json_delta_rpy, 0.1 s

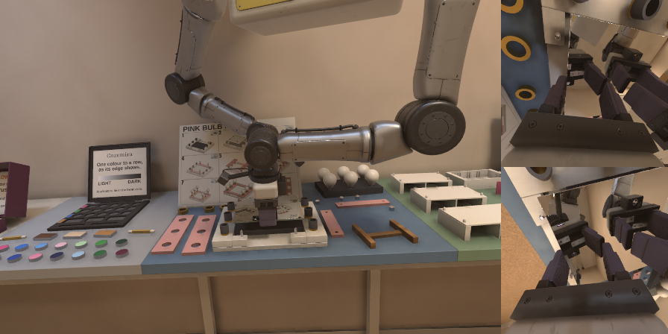R -3 132 74, 23 9 -97, 91 34 25, 56. L 108 174 72, -23 -9 -97, -91 -34 25, 56. Base. Camera -643 -123 361, 88 40 -24, 40 -92 -8

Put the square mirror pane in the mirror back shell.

{"right": {"grip": 0.59}, "left": {"grip": 0.59}}
